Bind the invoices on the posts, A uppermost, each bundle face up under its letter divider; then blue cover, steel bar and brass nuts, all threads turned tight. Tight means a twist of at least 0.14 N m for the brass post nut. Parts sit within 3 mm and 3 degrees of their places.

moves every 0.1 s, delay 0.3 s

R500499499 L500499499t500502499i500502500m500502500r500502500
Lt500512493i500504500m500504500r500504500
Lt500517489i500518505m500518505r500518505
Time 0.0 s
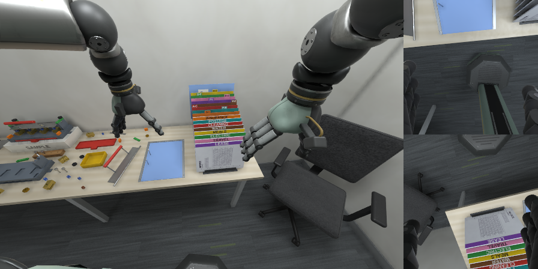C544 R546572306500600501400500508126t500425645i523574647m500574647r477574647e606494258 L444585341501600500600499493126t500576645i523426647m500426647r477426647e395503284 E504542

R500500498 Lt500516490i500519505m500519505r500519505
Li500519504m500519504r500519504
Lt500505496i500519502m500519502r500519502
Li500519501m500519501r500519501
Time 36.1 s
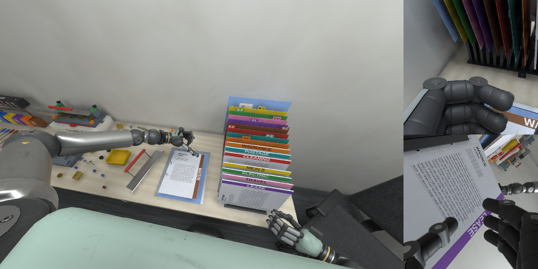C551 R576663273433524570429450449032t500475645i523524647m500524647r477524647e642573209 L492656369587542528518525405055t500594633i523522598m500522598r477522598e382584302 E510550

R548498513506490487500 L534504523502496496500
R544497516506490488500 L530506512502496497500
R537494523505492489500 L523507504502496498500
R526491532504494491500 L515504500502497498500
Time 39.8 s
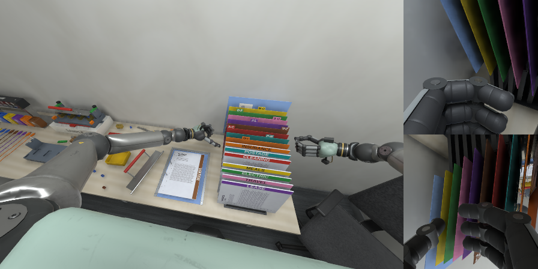C551 R619644349426545551443499418018t500458645i523494634m500494634r477494634e639578244 L518661386586532539531528409055t500594633i523522598m500522598r477522598e406599312 E510550

hold
hold
R495498499 L500499498501498500500
R491498499 L502498496502496500500e501500501
R487498500 L506497494503495500500e502502500
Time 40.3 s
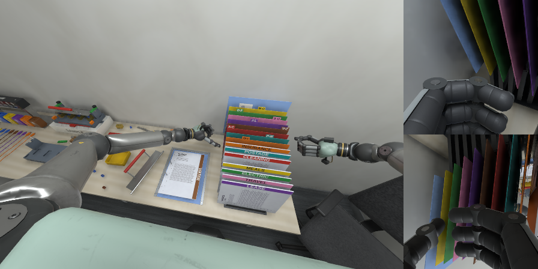C551 R619644349426545551443499418011t500458645i523487626m500487626r477487626e639578244 L518661386586532539531528409055t500594633i523522598m500522598r477522598e406599312 E510550

R484498501 L509496494503495500500
R482499501 L514497493502495501500
R483499502 L518497494502496501500
R484499502 L520497494502497500500
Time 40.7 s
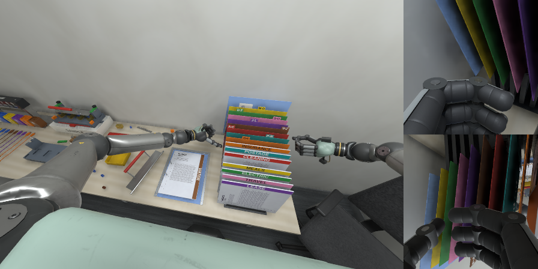C551 R615644349426545551443499418011t500458645i523487626m500487626r477487626e640578243 L520660384584531545536531412055t500594633i523522598m500522598r477522598e406599312 E510550

R485499501 L519498494501498500500
R489498500 L513499495501498500500
R493498500 L508499496t500499500
R496499500 L503499498
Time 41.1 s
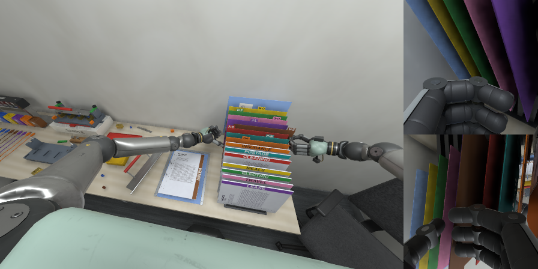C551 R608644350426545551443499418011t500458645i523487626m500487626r477487626e640579242 L528659382581530550540533415055t500594633i523522598m500522598r477522598e410602312 E510550

hold
hold
hold
Lt500501500
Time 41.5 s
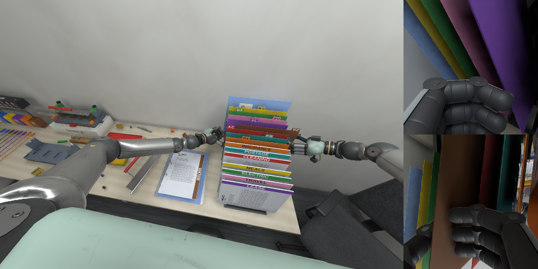C551 R606644351427545551443499418011t500458645i523487626m500487626r477487626e639579242 L532659381580530551541534416054t500594633i523522598m500522598r477522598e413604312 E510550

hold
Lt500500501
Lt500498502
Rt500509500 Lt500496502
Rt500518502
Rt500526497
Rt500525495 Lt500499500
Rt500526492 Lt500500499
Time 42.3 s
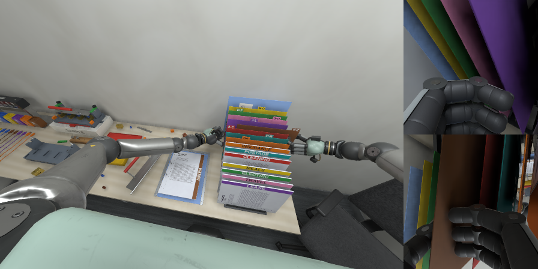C551 R606644351427545551443499418010t500459645i523487626m500487626r477487626e640579242 L532659381580530551541534415054t500593634i523522598m500522598r477522598e413604312 E510550

Rt500527489 Lt500501499
Rt500528487i500498499m500498499r500497499
Rt500528486i500496498m500495498r500495498 Lt500500501
Ri500493497m500493497r500492497 Lt500499503
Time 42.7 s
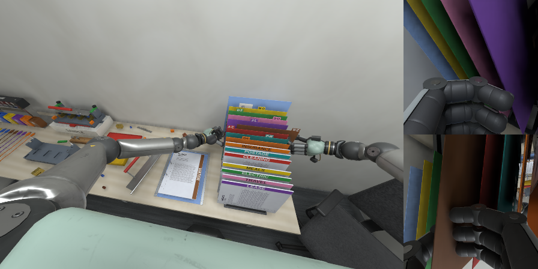C551 R606644351426545551443499418000t500477644i523488627m500488627r477488627e639579242 L532659381580530551541534415051t500591635i523522598m500522598r477522598e413604312 E510550

Ri500491497m500491498r500491497 Lt500497504
Lt500496504
Lt500499500
Lt500507494
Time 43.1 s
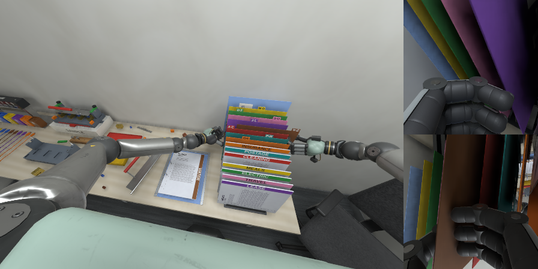C551 R606644351426545550443499418000t500479644i523489627m500489627r477489627e639579242 L532659381580530551541534416052t500592636i523522598m500522598r477522598e413604312 E510550

R498499500i500499498m500499498r500498498 L499499500t500515487
R498496500r500498497 L493499500t500514487e498497501
R499491501500500500500i500498497m500498497 L485499501t500509491e493495500
R499482502500498501500i500495496m500495496r500494496 L473499503t500500499e485494497
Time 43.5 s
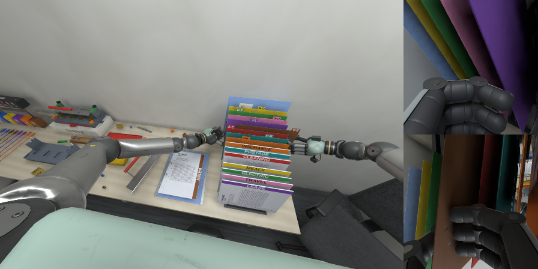C551 R606644350426545550444499417000t500477644i523488627m500488627r477488627e639579242 L532659381580530551541534415052t500592636i523522598m500522598r477522598e413604312 E510550

R499473503499497501500i500492496m500492496r500491495 L463499503t500493506e478493494
R499463505499498501500i500492499m500491498r500491497 L458499498499501501500t500485512e472489492
R500456507500499501500 L457498489499503502500t500492507e469486490
R501451508500499502500 L458496479498504502500t500498502
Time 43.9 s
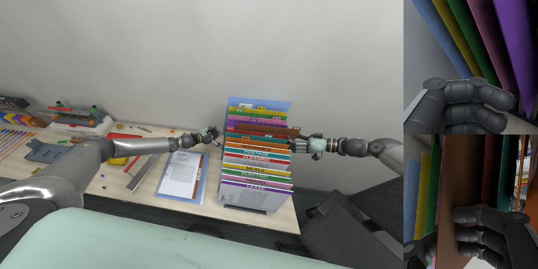C551 R606639351424544548446498416000t500479644i523490626m500490626r477490627e639578243 L523659382580530552541534416061t500601627i523522598m500522598r477522598e408602311 E510550

R501446510500500502500i500498499m500498499r500497498 L458495471497505503500
R501446511501501502500i500497498m500497497r500496496 L459495467497506504500
R501446510i500496497m500496496r500495494 L458495466497506504500
R500448509i500494497m500493495r500492493 L459495466496506503500t500501499e469476480
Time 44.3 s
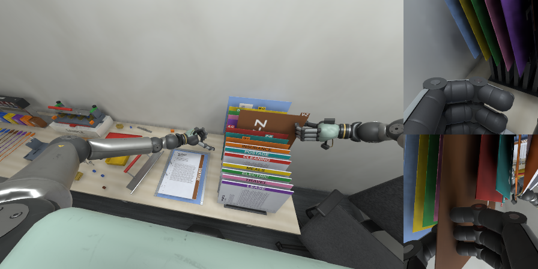C551 R607619354422544546447496415000t500478645i523488627m500488627r477489628e640572245 L505658376581534547537533413053t500592635i523522598m500522598r477522598e394596306 E510550

R496450508500501502500i500492496m500491494r500490492 L459495466496506503500
R485459504500501503500i500491497m500491495r500490493 L459495467497506504500
R473468498499502503500 L459496466497506504500
R461478492498503504500 L459495465496507504500
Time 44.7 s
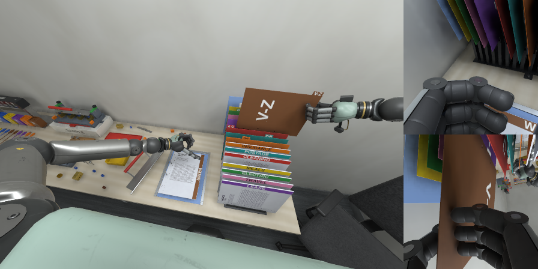C551 R607596359422542547446495416000t500479644i523489627m500489627r477490627e640565249 L487656361583541538527530409054t500594634i523522598m500522598r477522598e378585297 E510550

R452484487498504504500 L459495465496507504500
R448487485498504504500e504505482 L459495466497506504500
R449489485498504505500 L460496467497506503500
R450495486497505506500 L460499472496506504500
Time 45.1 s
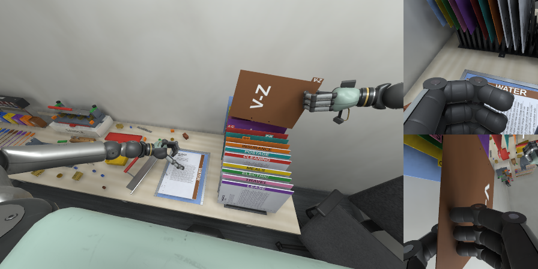C551 R594584358422540549444491418000t500477644i523488627m500488627r477489627e641564246 L470655346583548528517527405054t500594633i523522598m500522598r477522598e366575284 E510550

R451502487496507507500 L459504480496507504500
R453513488494509509500 L457510493496508504500
R456523488493510511500 L456517504496507505500
R457529488493511512500 L457520510496507505500
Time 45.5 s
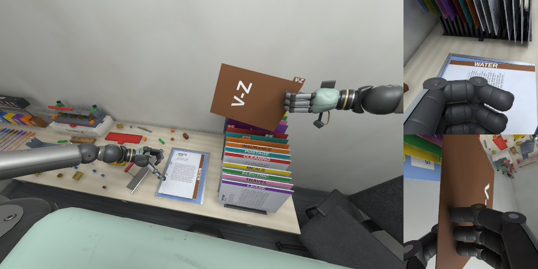C551 R572580353424536553438483423000t500477644i523488627m500488627r477489627e643566240 L452654333582554519507523403054t500594633i523522598m500522598r477522598e359566271 E510550

R458530488493512512500 L462519510496507505500
R458531487492513512500 L471514508497506504500
R457532486492513513500e492525510 L481509505498504503500
R458531487492512512500e489530514 L492504502
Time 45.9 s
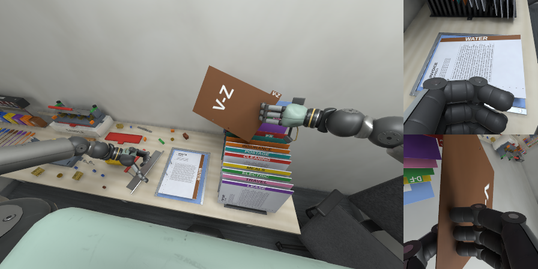C551 R552591348428531562431465436000t500477644i523488627m500488627r477488627e643572237 L433662335580560506495517402054t500594633i523522598m500522598r477522598e359566271 E510550

R458531487492512512500
R459531487492513512500
R458532487492513512500
R458530488493512511500 L500499499
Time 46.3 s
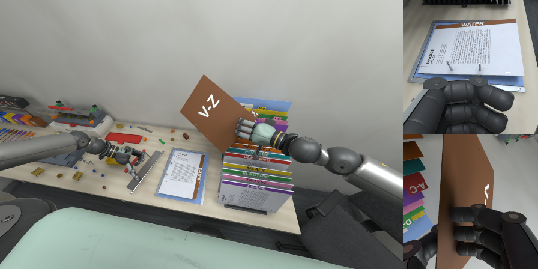C551 R533605344435527571429445456000t500477644i523488627m500488627r477488627e639583241 L426666337578563501490514402054t500594633i523522598m500522598r477522598e361568275 E510550

R457531488493512511500
R457531487492513512500
R459531487492513512500e440557493
R463531485493513511500e440548487
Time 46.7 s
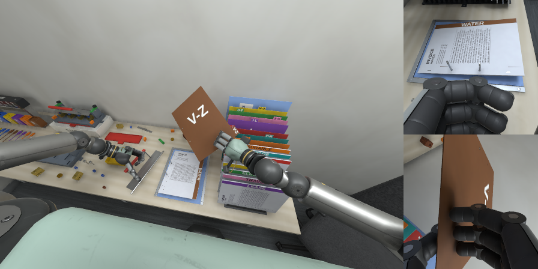C551 R515619339445525579434429477000t500477644i523488627m500488627r477488627e627605246 L426666337578563501490514402054t500594633i523522598m500522598r477522598e361568275 E510550

R468532482493513511500e442540479
R477532478493512511500e451530472
R485532475493512511500e460523469
R489532473493512511500
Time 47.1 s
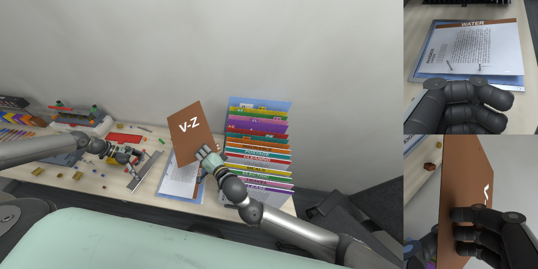C551 R497634333456527586446416498000t500477644i523488627m500488627r477488627e602630243 L426666337578563501490514402054t500594633i523522598m500522598r477522598e362568275 E510550

R489533472493512511500
R489533473493512511500
R489533473493512511500
R489532473493511510500
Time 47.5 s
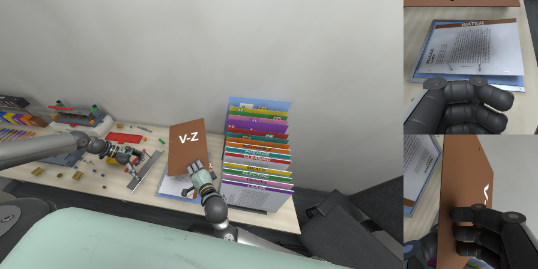C551 R490649323467530589462409517000t500477644i523488628m500488627r477488627e584641230 L426665337578563501490514402054t500594633i523522598m500522598r477522598e362568275 E510550

R490531475494510510500
R493528481496508508500e483500487
R497524488497505504500
R499517494498502502500
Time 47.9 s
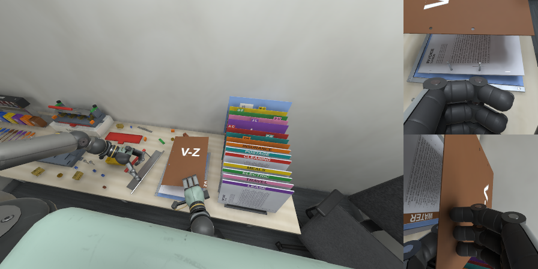C551 R485664312477536590481407532000t500477645i523488628m500488627r477488627e571644217 L426666337578563501490514402054t500594633i523522598m500522598r477522598e362568276 E510550

R500510498
hold
R501500499
hold
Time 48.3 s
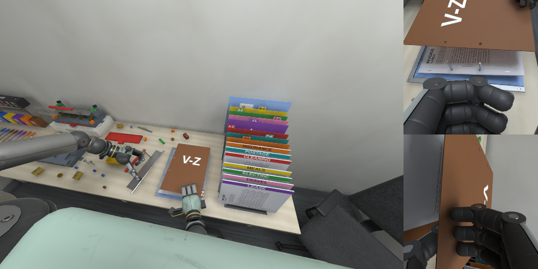C551 R484674308481538590489408537000t500477645i523488628m500488627r477488627e566644213 L426666337578563501490514402054t500594633i523522598m500522598r477522598e362568276 E510550

hold
R500499499501500500500
hold
hold
hold
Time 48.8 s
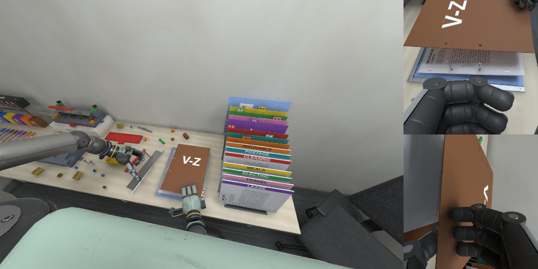C551 R484674308481539590489408537000t500477645i523488628m500488627r477488627e566644213 L426666337578563501490514402054t500594633i523522598m500522598r477522598e362568276 E510550

hold
R501499499
R503499499 L502499498
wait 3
R498502499 L501499499
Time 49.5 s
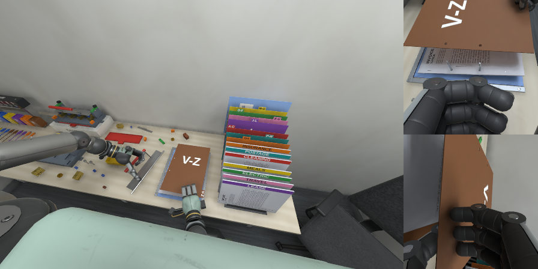C551 R484674308481538590489408537000t500477645i523488628m500488627r477488627e566644213 L426666337578563501490514402054t500594633i523522598m500522598r477522598e362568276 E510550

R494505500500499500500
R490509502500498500500
R489511503501498500500
R491510502
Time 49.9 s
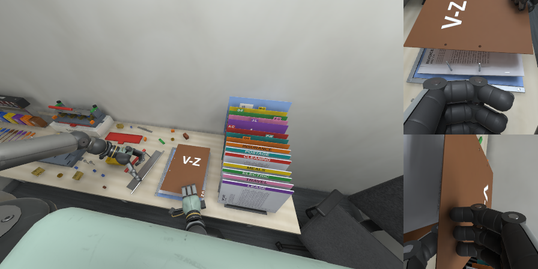C551 R483675308481538590489408537000t500477645i523488628m500488627r477488627e566644213 L426666337578563501490514402054t500594633i523522598m500522598r477522598e362568276 E510550

R493507501500499500500
hold
R500500499
hold
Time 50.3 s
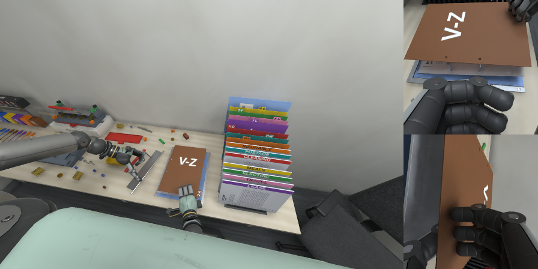C551 R479680309479538590488408536000t500477645i523488628m500488627r477488627e562644214 L427666337578563501490514402054t500594633i523522598m500522598r477522598e362568276 E510550

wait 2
R501500499
R501502499
R501504499
R501506499
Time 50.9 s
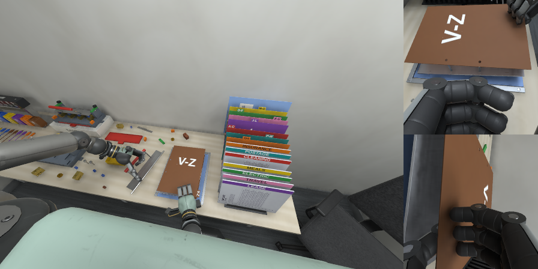C551 R478680309478538590487408536000t500477645i523488628m500488627r477488627e562644215 L427666337578563501490514402054t500594633i523522598m500522598r477522598e362568276 E510550

R501507499
R501506499
R501504499
R501502499
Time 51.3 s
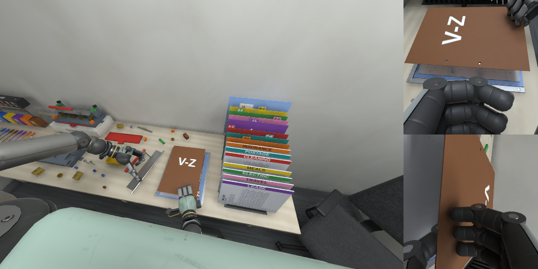C551 R478683309478538590487408536000t500477644i523488628m500488627r477488627e562644215 L427666337578563501490514402054t500594633i523522598m500522598r477522598e362568276 E510550

hold
hold
R501502499
R501505499
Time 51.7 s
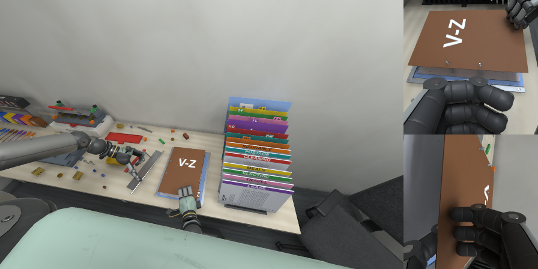C551 R478685309478538590487408536000t500477644i523488628m500488627r477488627e561644215 L427666337578563501490514402054t500594633i523522598m500522598r477522598e362568276 E510550

R500508499499500500500
R500512499i500499498m500499499r500498499
R501514499499500500500i500498497m500498498
R501512499i500497496m500496497r500496498
R500509499499500500500i500494495m500494496r500494497e499501505
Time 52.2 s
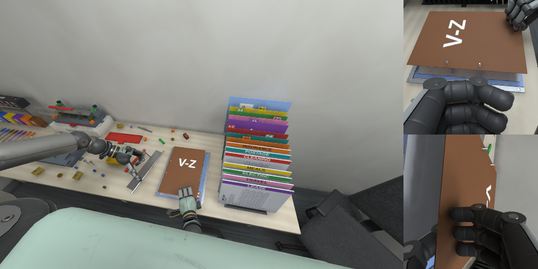C551 R478687309478538590488408537000t500477644i523488628m500488627r477488627e561644215 L427666337578563501490514402054t500594633i523522598m500522598r477522598e362568276 E510550

R500506499i500491494m500491495r500492496
Ri500490494r500491495
hold
R501500499
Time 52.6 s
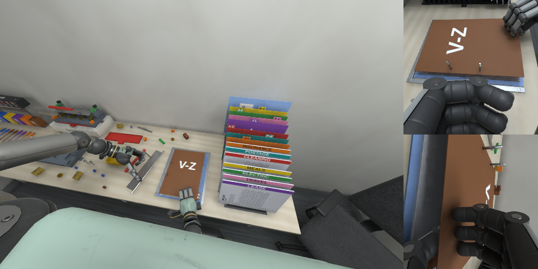C551 R478693309478540589488408538000t500479644i523490627m500490627r477489627e560644216 L427666337578563501490514402054t500594633i523522598m500522598r477522598e362568276 E510550

hold
R501499499500499501500
hold
hold
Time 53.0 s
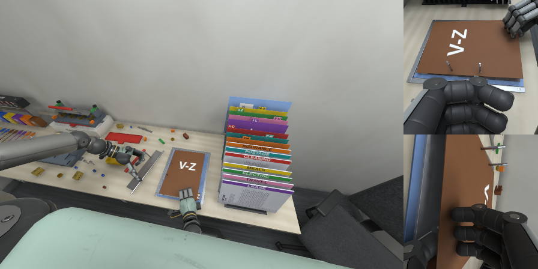C551 R478693309478540589488409538000t500478644i523488627m500488627r477488627e560645216 L427666337578563501490514402054t500594633i523522598m500522598r477522598e362568276 E510550

Rt500522490i500499499m500499499r500499499
Rt500508498i500499500m500499500r500499500
Rt500499500i500500501m500500501r500499500
Ri500500501r500500501
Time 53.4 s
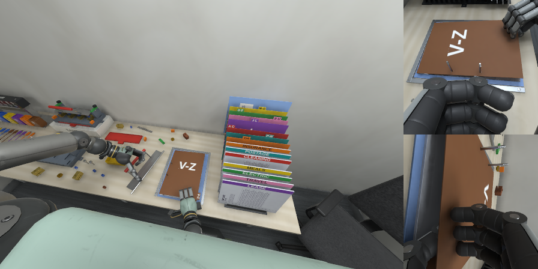C551 R478693309477540589488409539000t500477644i523488627m500488627r477488627e561645216 L427666337578563501490514402054t500594633i523522598m500522598r477522598e362568276 E510550

R500499496t500499499i500501500m500501500r500501500
R499499491
R498499484t500497500i500513508m500512508r500512508
R498498478t500496500i500513508m500513508r500513508
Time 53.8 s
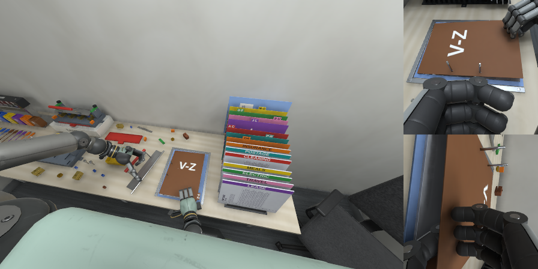C551 R478693309477540589488408539000t500475645i523489628m500489628r477488627e561645216 L427666337578563501490514402054t500594633i523522598m500522598r477522598e362568276 E510550

R502495475501499498500t500495500
R509492475502498497500
R522487478504495495500r500502501 L503498498
R532481480505492492500t500501500i500502501m500502501r500502501 L508496497500499499500
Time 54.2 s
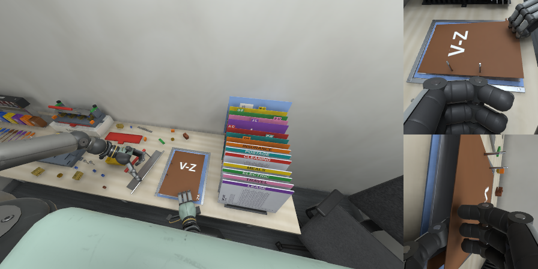C551 R477693303477540589488408538007t500473645i523498634m500497634r477497633e560644213 L427666337578563501490514402054t500594633i523522598m500522598r477522598e362568276 E510550

R540477482506491491500t500502500i500511506m500511507r500512507e555489498 L518490494501497498500
R544476483507490490500t500503500i500515508m500516508r500516508e558485501 L528484491502496497500
R544477483508489490500t500503500i500516508m500516508r500516508e558480500 L538480488503495496500
R545477484508489490500t500503500i500511505m500512505r500511505e557474500 L544479486503495495500
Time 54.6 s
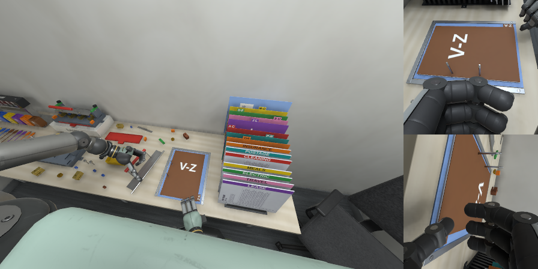C551 R485688294474538589478408533015t500470645i523503636m500502636r477502635e573642207 L428665336578563502490514402054t500594633i523522598m500522598r477522598e362568275 E510550

R547480486508490489500i500507503m500507503r500507503e556469502 L547485487503494494500
R548484488507490489500i500504501m500504501 L548495490503494494500
R549488490507489490500r500503501 L549508493503494494500
R551490490508489489500i500502500 L549518496503494494500e512523524
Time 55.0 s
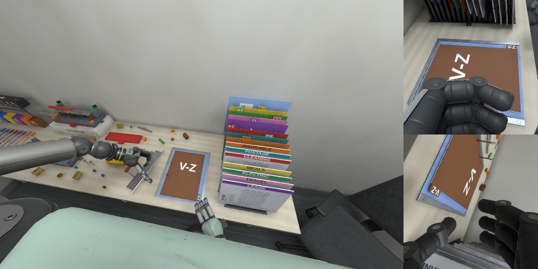C551 R504677286465534587459410518029t500473645i523519645m500519645r477519645e599633207 L443657332581558509498518402054t500594633i523522598m500522598r477522598e360565270 E510550

R551491491508489489500m500501500 L548522496503494494500e516528527
R551491490508488489500 L549523497504494494500e520533527
R551491490508488489500 L549524495504494495500e524538525
R551490490508489490500 L548524495504494495500e527540522
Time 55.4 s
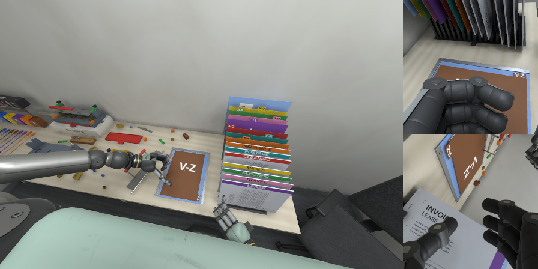C551 R525671282456531584443418501032t500474645i523523646m500523646r477523646e622615209 L464660330585550519509522403054t500594633i523522598m500522598r477522598e362572276 E510550

R551490491508489489500 L548524496503494495500
R551491491508489489500 L546523496503494495500
R550491491507489489500 L541520495503494495500
R549491492507489489500 L534516495503495496500
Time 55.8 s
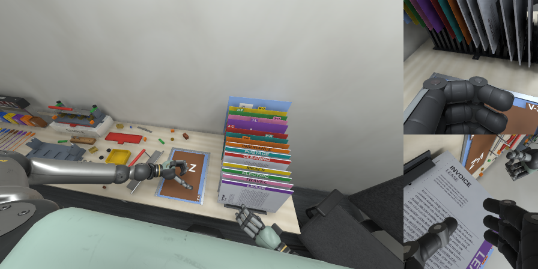C551 R547667277447530579432430481032t500474645i523524646m500524646r477524646e637592209 L486670329587541528519525405054t500594633i523522598m500522598r477522598e372588287 E510550

R548492496508488489500 L524510496502496497500
R546494501508488489500 L513505496
R543495506508488488500 L505503497501499500500
R540496511508489488500
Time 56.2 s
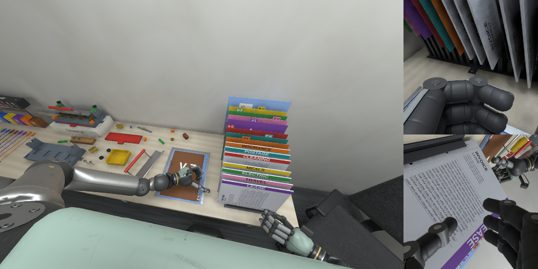C551 R569663274439531573426445461032t500474645i523524646m500524646r477524646e642571209 L504679327587533537529527408054t500594633i523522598m500522598r477522598e385605291 E510550

R540497513508489488500
R540498513508488488500
R538498514508488488500
R533498515508488488500
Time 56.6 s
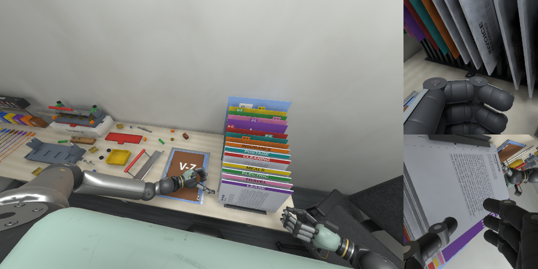C551 R589661276432535565426464442032t500474645i523524646m500524646r477524646e643560209 L508681327586532539531528409054t500594633i523522598m500522598r477522598e388609290 E510550

R521498518507489489500
R510498521506490490500
R502498518505492492500
R498499512503495494500
